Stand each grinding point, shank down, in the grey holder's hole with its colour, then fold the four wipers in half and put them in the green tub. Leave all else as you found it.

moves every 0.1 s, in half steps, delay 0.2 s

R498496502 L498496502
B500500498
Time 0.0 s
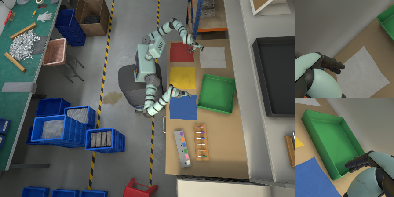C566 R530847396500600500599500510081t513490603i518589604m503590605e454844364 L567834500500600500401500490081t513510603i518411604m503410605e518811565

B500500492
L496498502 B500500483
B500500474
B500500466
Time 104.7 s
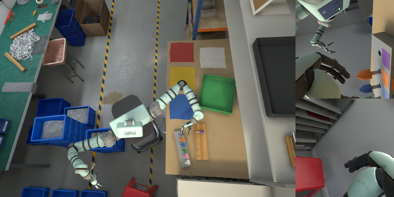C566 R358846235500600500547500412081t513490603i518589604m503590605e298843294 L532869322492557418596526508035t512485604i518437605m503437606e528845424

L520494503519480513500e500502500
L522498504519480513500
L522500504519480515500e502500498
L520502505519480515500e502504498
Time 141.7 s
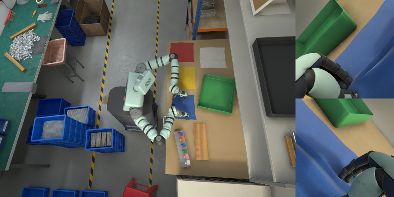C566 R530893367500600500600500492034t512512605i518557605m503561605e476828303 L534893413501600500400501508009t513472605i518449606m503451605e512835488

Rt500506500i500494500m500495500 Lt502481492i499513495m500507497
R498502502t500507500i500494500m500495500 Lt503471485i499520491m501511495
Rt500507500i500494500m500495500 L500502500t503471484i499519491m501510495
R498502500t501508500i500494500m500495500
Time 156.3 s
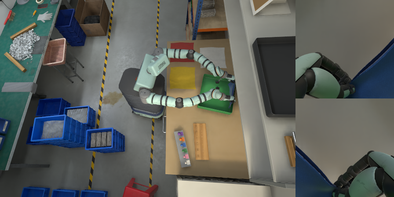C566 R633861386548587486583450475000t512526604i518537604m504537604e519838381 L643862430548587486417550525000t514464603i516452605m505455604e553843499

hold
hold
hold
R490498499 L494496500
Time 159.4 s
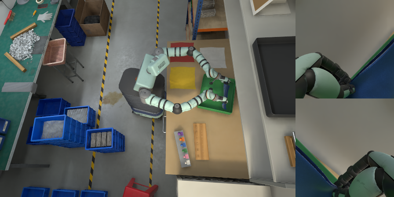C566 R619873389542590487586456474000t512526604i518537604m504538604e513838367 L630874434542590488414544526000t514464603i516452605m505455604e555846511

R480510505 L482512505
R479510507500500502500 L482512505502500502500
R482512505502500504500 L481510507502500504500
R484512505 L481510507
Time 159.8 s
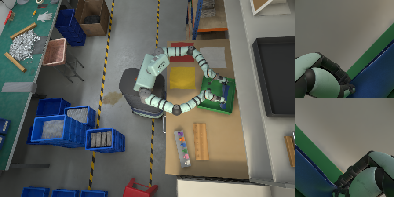C566 R615876390540591488587458474000t512526604i518537604m504538604e512839365 L627878435540591488413542526000t514464603i516452605m505455604e556848514

R484512505500500504500 L482512505502500504500e500502502
R482514505500500504500 L484514505e500502500
R482514505502500504500 L484514505502500504500
R484514505 L484514505
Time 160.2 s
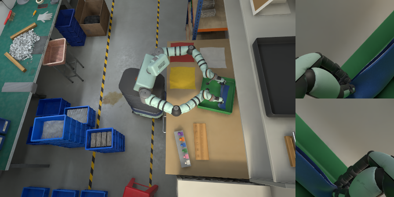C566 R612880391538592489588461474000t512526604i518537604m504538604e511839363 L623881436538592489412539526000t514464603i516452605m505455604e556848516

R484514503500500502500 L484514505500500504500
R484514503500500504500 L484514505
R486514505502500504500e502502502 L486512505502500502500
R486514505 L486514505502500502500
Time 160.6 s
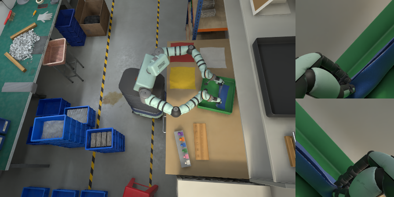C566 R609884392535593489589463473000t512526604i518537604m504538604e510840362 L620885437535593489411537526000t514464603i516452605m505455604e555850518

R486514505500498502500 L486514505
R486514503 L486512505500500502500
R488512503502500502500 L488512503
R492506501 L492506501502500502500
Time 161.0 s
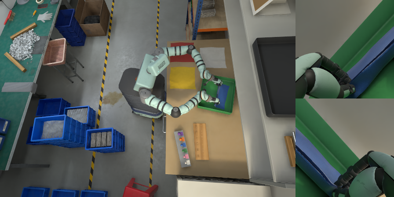C566 R606888393534593490590465474000t512526604i518537604m504538604e509841361 L617889438534594490410535527000t514464603i516452605m505455604e556851519

R494504502 L494502502
L496500502
hold
hold
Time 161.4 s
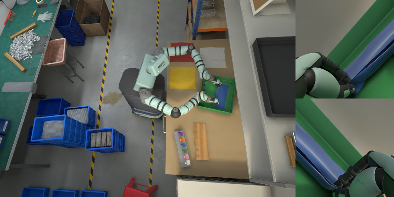C566 R605890393533594491590465473000t512526604i518537604m504538604e509842361 L616890438533594491410534527000t514464603i516452605m505455604e555852519

hold
hold
R498496500 L498496500
R500496498
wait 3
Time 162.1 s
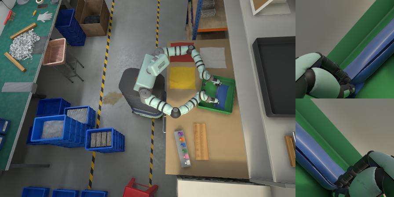C566 R606889393533594491590466474000t512526604i518537604m504538604e509842361 L616890438533594491410534527000t514464603i516452605m505455604e556852519

Rt504531486i497483490m501492495 Lt502475486i500519491m499508496
R498494502t502522493i499493496m500499498 L498494502t500487494i500511496m500503498
Rt501506499i500511502m500510500 Lt498503500i501501500m499496501
R498494500t501505501m500509501 L498494500t498507501i500498500m500494501
R496492500t501498501i503514501m501513501 L498494500t498512501i501494500m499490501
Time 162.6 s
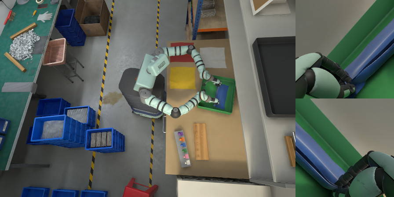C566 R606889393533594491590465474000t512529604i515541605m503541604e509841361 L617890438533594491410534527000t515465603i517452605m504454604e556852519

Rt500498501i502507500m500506501 L498492500t498508502i501496501m500496501
R498494502t500493500i501507500m500507500 Lt499508501i500493501m500494501
R498494502t500498500i500501500m500501500 L498494502t500503500i500497500m500498500
R498494500t500494500i499505500m500505500 L498494502t500505500i500494500m500494500
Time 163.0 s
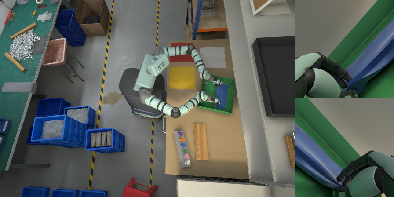C566 R606888393533594491590465474012t513528605i518553605m503552605e509841361 L617889438533594491410534527017t512475605i518446606m504446605e556851519

R498494500t500493500i499506500m500506500 Li500496500
Ri500505500 L498494500
hold
hold
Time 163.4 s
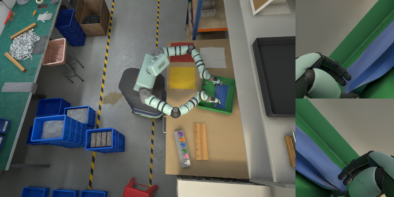C566 R606888393533594491590466474026t512520605i517559605m503558605e509841361 L617889438533594491410534527026t512480605i518441605m504441605e556851519

hold
R494492502t500499500i500502500m500501500 L496490502t500502500i500499500m500499500
R492484501 L496482502
R488474503t500495500i500505500m500505500 L494470502t500506500i500494500m500495500
R484464505500500502500t500498500i500501500m500502500 L492458501500500502500t501501500i500499500m500499500e498476498
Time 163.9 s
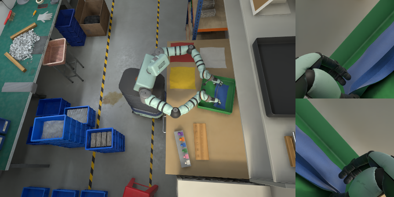C566 R605887393533594491590465474029t512519605i518560605m503560605e509840360 L617887438533594491410534527029t512481605i518440606m504440606e555850519

R481454507502500506500t500494500i500506500m500506500 L488448503501500508500t501506500i500495500m500495500
R479450507501500510500t500498500i500501500m500501500 L481442507503500512500t500501500i500499500m500499500
R479450507503500512500t500494500i500506500m500506500 L477444506503500514500t500507500i500494500m500493500
R477452506505500514500t501498500i500501500m500501500 L473448508505498514500t500501500i500499500m500499500
